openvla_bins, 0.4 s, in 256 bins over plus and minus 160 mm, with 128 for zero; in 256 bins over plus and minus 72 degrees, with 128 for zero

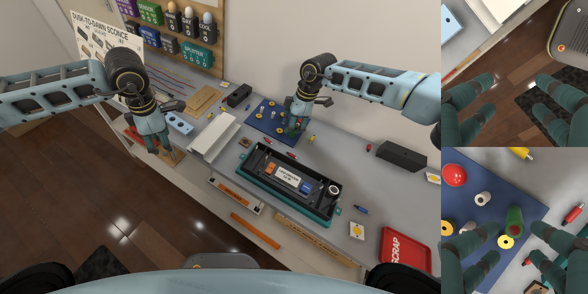R 256 -79 659, 0 57 82, -9 82 -57, 31, tips 19 -23 131, 19 24 131, -19 24 131, -19 -24 131. L -170 -17 518, 0 54 84, 29 81 -51, 42, tips 18 29 131, 19 -29 131, -19 -29 131, -19 29 131. Base. Head 0 55. Camera 1366, 0 -57 -82

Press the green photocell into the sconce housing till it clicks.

128 129 130 128 128 128 64 128 128 128 128 127 128 128 127 128 128 129 128 128 128 128 128 128 128 96 128 128 128 128 128 128 128 128 128 128 128 128 128 128 128 128 128
